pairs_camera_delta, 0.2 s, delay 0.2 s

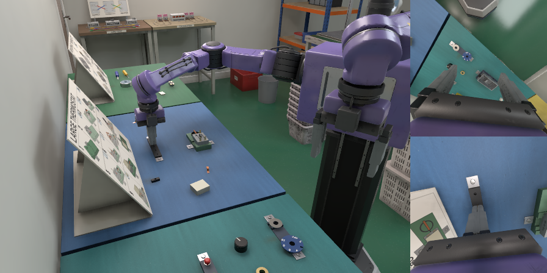R -187 13 1113, 2 87 49, 94 -18 30, 0. L 260 41 588, 2 87 49, 77 30 -56, 94. Camera 1426, -2 -87 -49

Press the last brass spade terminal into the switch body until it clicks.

R: position x=+1 y=-7 z=-4 rotation rx=+0.0 ry=+0.4 rz=+0.2 | L: position x=+0 y=+0 z=+0 rotation rx=+0.0 ry=-0.1 rz=+0.0
